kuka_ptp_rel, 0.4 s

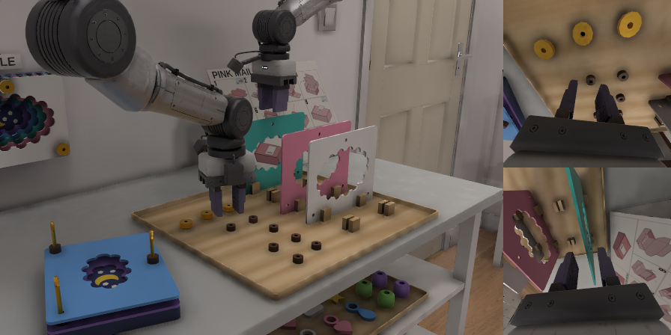R joints -1 61 -77 125 12 -65 1, 108 -273 202, 0 0 -100, 98 -21 0, 34. L joints -2 12 -88 81 -1 -69 56, 37 -11 54, 0 0 -100, -53 -85 0, 32. Torso joints 689. Base. Camera -508 675 400, 55 -78 -29, -81 -58 0

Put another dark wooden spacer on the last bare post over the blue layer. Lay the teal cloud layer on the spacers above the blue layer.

R: PTP_REL {A1 -0.02, A2 0.02, A3 -0.01, A4 -0.07, A5 -0.02, A6 0.08, A7 0.00}
L: PTP_REL {A1 -0.17, A2 -0.83, A3 0.00, A4 -1.01, A5 -0.20, A6 0.21, A7 0.07}
